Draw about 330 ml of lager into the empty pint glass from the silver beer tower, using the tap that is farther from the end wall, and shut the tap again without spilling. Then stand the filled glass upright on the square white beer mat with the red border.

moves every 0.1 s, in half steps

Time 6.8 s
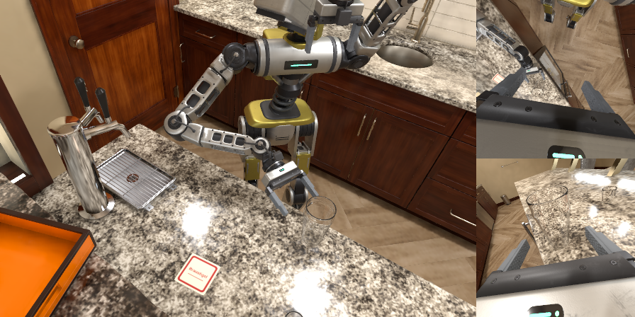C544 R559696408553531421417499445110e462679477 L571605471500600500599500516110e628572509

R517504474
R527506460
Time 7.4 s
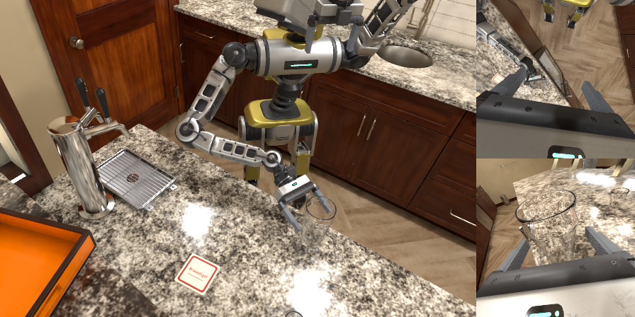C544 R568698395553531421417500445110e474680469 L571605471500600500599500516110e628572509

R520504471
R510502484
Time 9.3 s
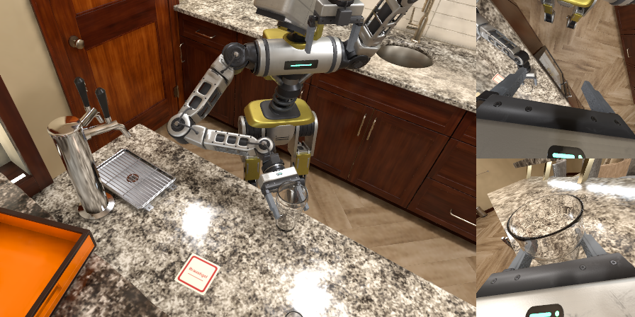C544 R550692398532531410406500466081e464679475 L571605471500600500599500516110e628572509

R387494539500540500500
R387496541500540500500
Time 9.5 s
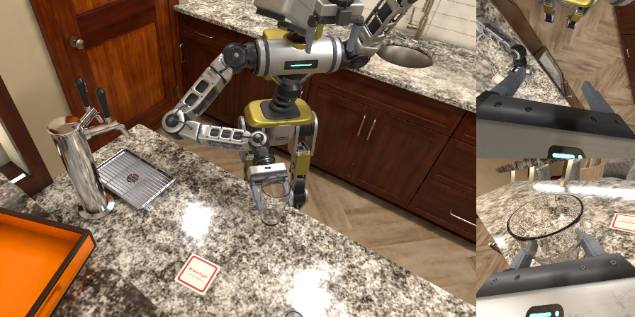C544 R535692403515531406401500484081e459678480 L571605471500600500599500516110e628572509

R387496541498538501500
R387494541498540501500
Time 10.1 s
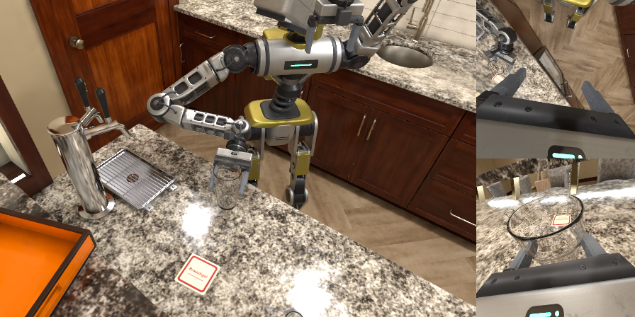C544 R499691417475531408404500526081e445670493 L571605471500600500599500516110e628572509

R386496546498540501500
R386494546498540501500
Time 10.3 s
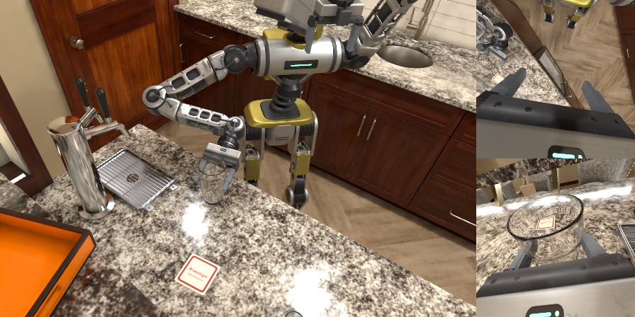C544 R487691422462531413408500540081e442665497 L571605471500600500599500516110e628572509

R387494547500540500500
R389496549500538500500
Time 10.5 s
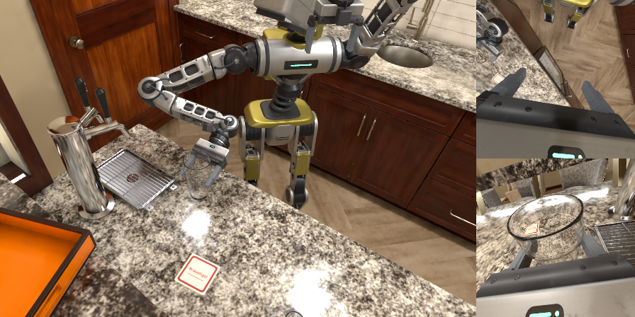C544 R478690426453531417413500549081e438659500 L571605471500600500599500516110e628572509

R389496549498538501500
R388494549498540501500
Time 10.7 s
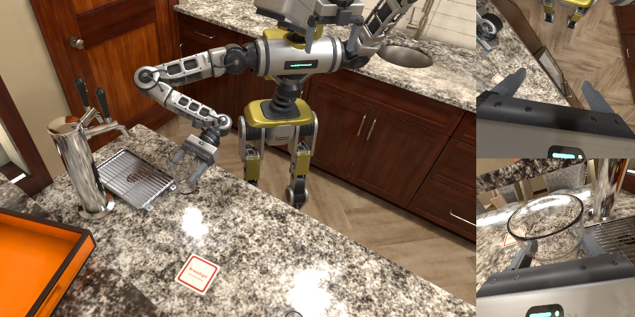C544 R464690432440531426423500563081e435651503 L571605471500600500599500516110e628572509

R389494549500540500500
R396496549501538502500
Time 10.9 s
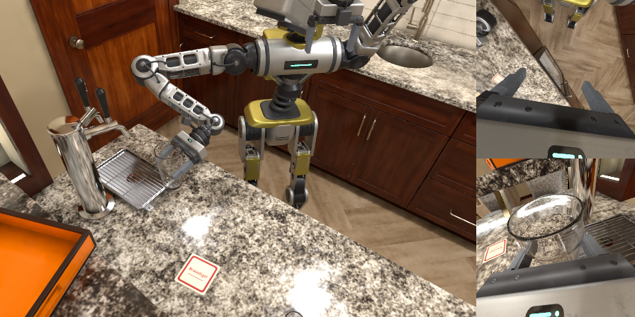C544 R452689437430531436433501574081e434642506 L571605471500600500599500516110e628572509

R410496542501534502500
R431496534500526500500
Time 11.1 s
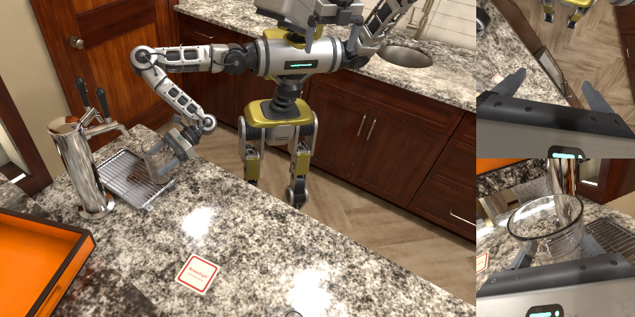C544 R442689442422530445443500582081e434636508 L571605471500600500599500516110e628572509

R458496521500516500500
hold
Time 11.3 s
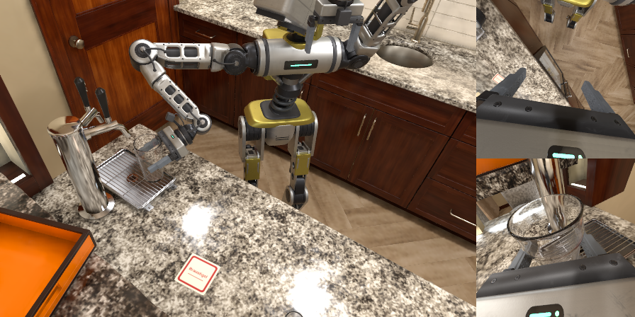C544 R437689444419531450447500585081e434632509 L571605471500600500599500516110e628572509

R496498501
hold
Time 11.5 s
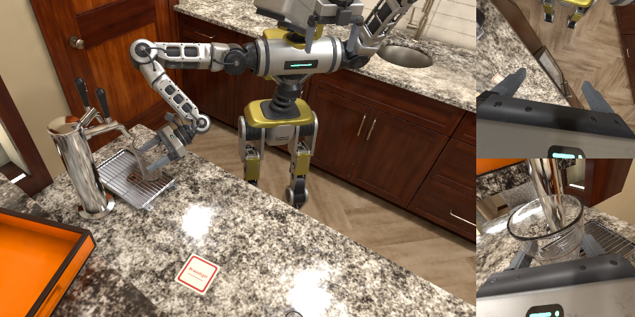C544 R436689445418531451449500586081e434632509 L571605471500600500599500516110e628572509

hold
R492500496
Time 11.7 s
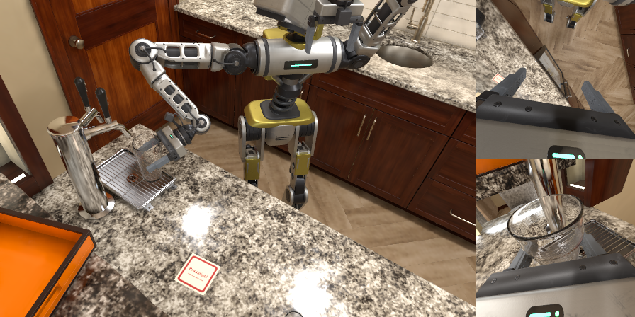C544 R436689444418531451449500586081e434632509 L571605471500600500599500516110e628572509

R481502491
R466504485
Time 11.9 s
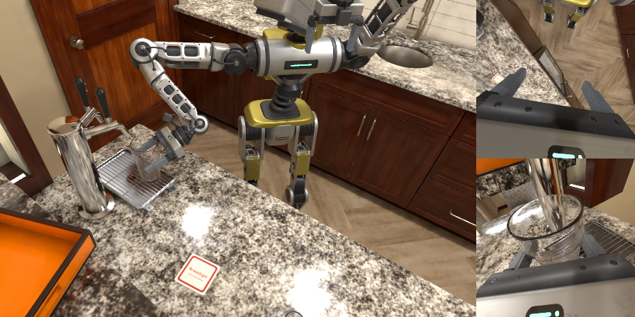C544 R434689443418530451449500586081e434631509 L571605471500600500599500516110e628572509

R459508481
R466512483
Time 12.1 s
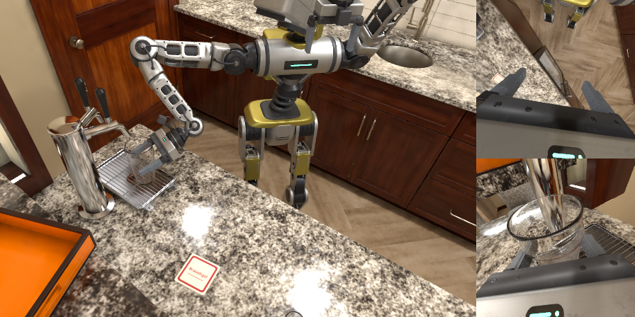C544 R431690442418530451449500586081e434630509 L571605471500600500599500516110e628572509

R477514488
R488516495
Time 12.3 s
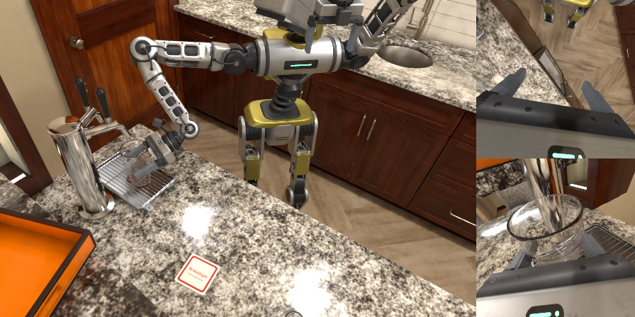C544 R427692440418530451449500586081e434630509 L571605471500600500599500516110e628572509

R494516500
hold
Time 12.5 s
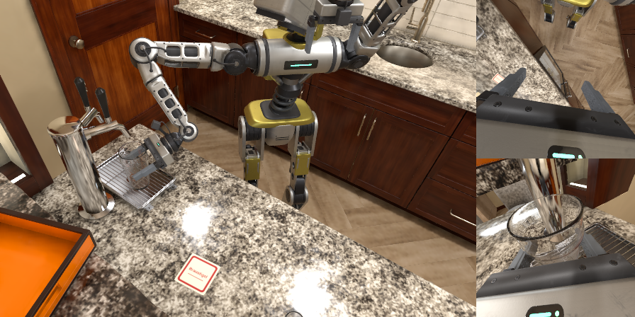C544 R426694440418530451449500586081e434631509 L571605471500600500599500516110e628572509

R502502499
hold
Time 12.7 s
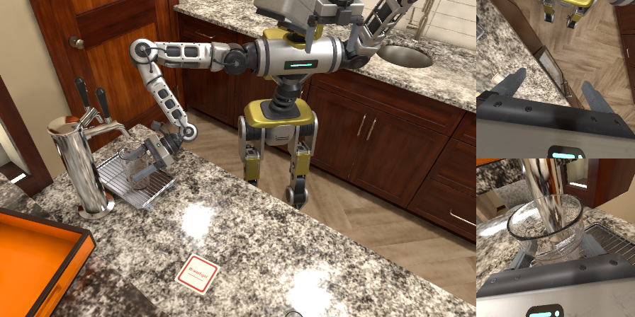C544 R426694440418530451448500586081e434632509 L571605471500600500599500516110e628572509

hold
R500502500499500498519
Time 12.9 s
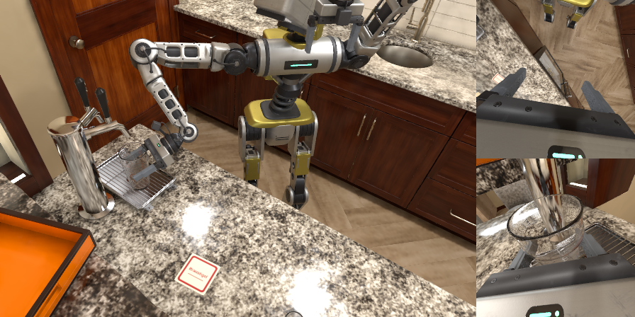C544 R426694440418530451448500586081e434632509 L571605471500600500599500516110e628572509

hold
hold
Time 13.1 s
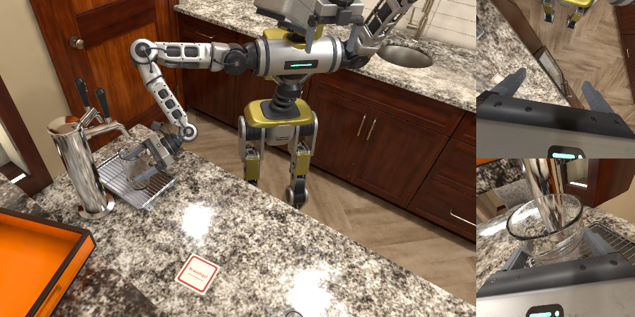C544 R426694440418531451448500586099e434632509 L571605471500600500599500516110e628572509

hold
R500496500
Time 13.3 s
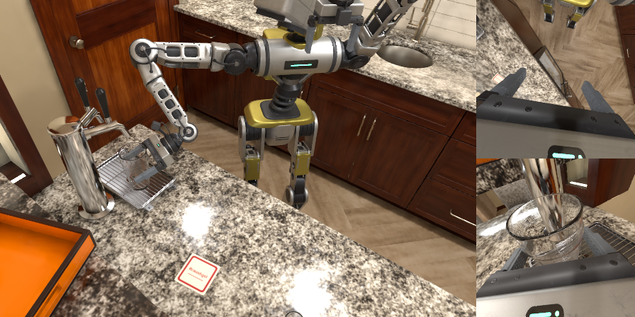C544 R426694440418531451449500586100e434632509 L571605471500600500599500516110e628572509

R505480503
R510460505
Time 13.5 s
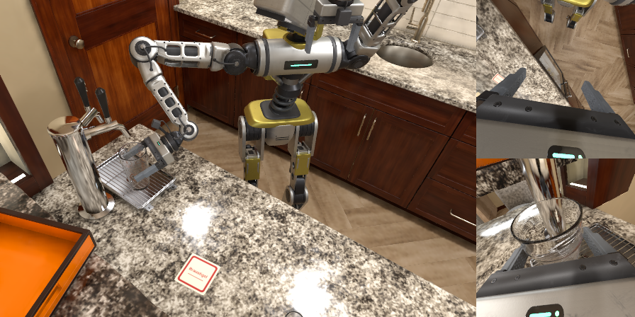C544 R426693440418531451449500586100e434630509 L571605471500600500599500516110e628572509

R513438507
R513420507
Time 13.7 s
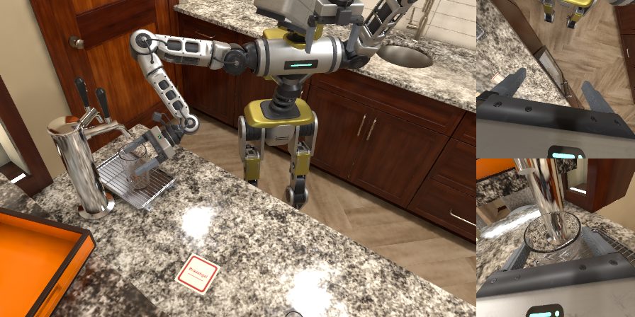C544 R428684441419531451448500586100e435626511 L571605471500600500599500516110e628572509

R510406505e513440534
R505398503e514444544
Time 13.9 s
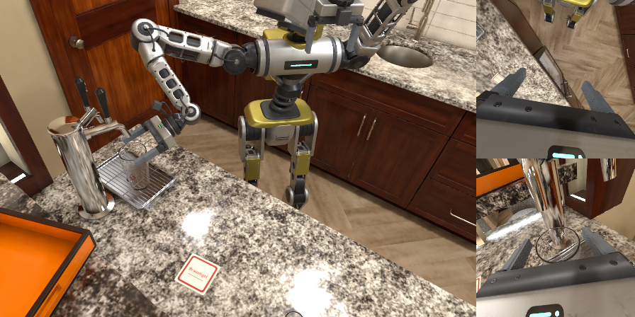C544 R429674441418531451449500586100e436619514 L571605471500600500599500516110e628572509

R500394500e517442549
R497392497
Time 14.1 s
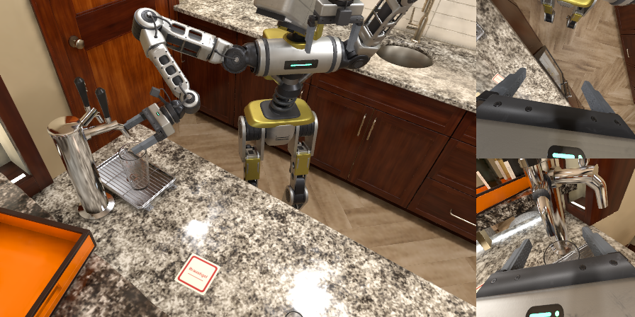C544 R429662441418531451449500586100e437612519 L571605471500600500599500516110e628572509

R494392495
R494392494
